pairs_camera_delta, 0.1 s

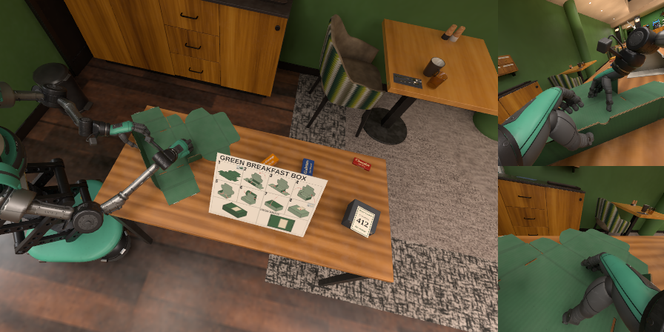R -348 -84 1210, -35 8 93, 70 -64 31, 96, tips 17 -11 123, 21 104 125, 4 106 125, -13 107 122, -28 104 102. L -490 -113 1148, 49 51 71, -80 59 13, 55, tips 15 -12 124, 21 -81 125, 4 -81 125, -13 -82 122, -28 -84 110. Base. Camera 1065, 9 -48 -87

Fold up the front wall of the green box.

R: position x=-3 y=+5 z=+9 rotation rx=-0.3 ry=-0.5 rz=+0.2 grip=-10 thumb thumb_x=-4 thumb_y=+5 thumb_z=+1 index index_x=+0 index_y=+2 index_z=-1 middle middle_x=+0 middle_y=+0 middle_z=+0 ring ring_x=-1 ring_y=-8 ring_z=+2 little little_x=+0 little_y=+0 little_z=+0 | L: position x=+18 y=-11 z=+5 rotation rx=-3.2 ry=-1.3 rz=+1.5 grip=+26 thumb thumb_x=+1 thumb_y=+15 thumb_z=+0 index index_x=+0 index_y=-16 index_z=+0 middle middle_x=+0 middle_y=-16 middle_z=+0 ring ring_x=+0 ring_y=-15 ring_z=+0 little little_x=+1 little_y=-10 little_z=-3
